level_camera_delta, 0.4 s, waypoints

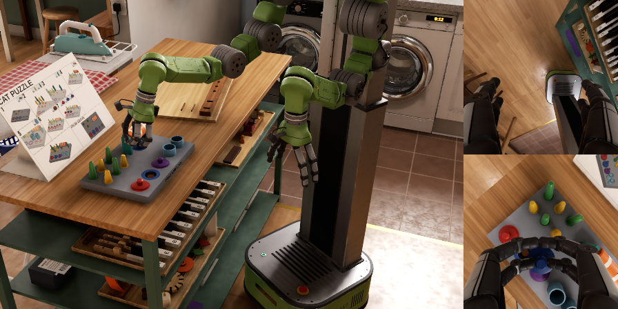R -303 892 1495, -29 94 -16, -50 0 87, 0, tips 18 -9 130, 18 4 130, -18 16 130, -18 -16 130. L 171 840 1286, 0 100 0, -58 0 82, 126, tips 18 74 147, 18 -74 147, -18 -74 147, -18 74 147. Base. Camera 1016, 0 53 85, 100 -1 0

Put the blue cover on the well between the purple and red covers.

R533548462499484500500t500502500i500498499m500497499r500503499 L500500500 B500500500
